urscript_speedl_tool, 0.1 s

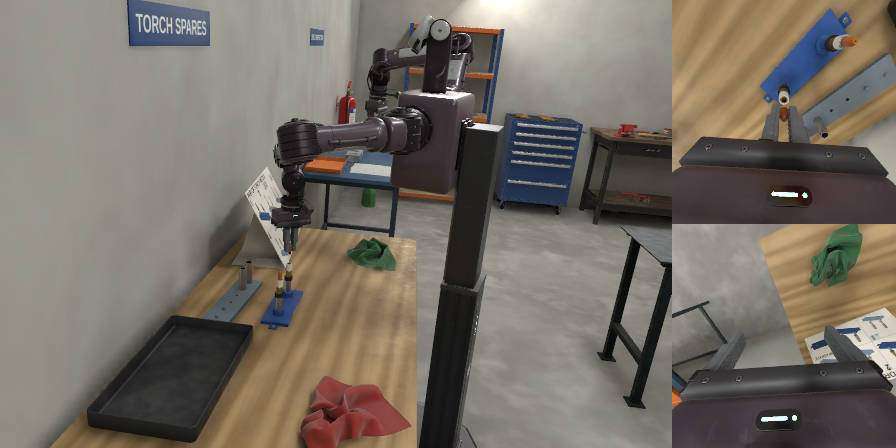R 178 329 2181, 0 100 0, -40 0 -92, 110. L -98 599 1550, 0 100 0, -85 0 -52, 11. Base. Camera 775, 2 32 95, 100 -7 0

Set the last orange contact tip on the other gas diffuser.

speedl(in_tool([0.000, 0.000, 0.000, 0.00, 0.00, 0.00]), a=5) # right
rq_move(0) # right
speedl(in_tool([0.005, -0.001, 0.065, 0.00, 0.00, 0.00]), a=5) # left
rq_move(238) # left
set_base([0.000, 0.000, 0.00])
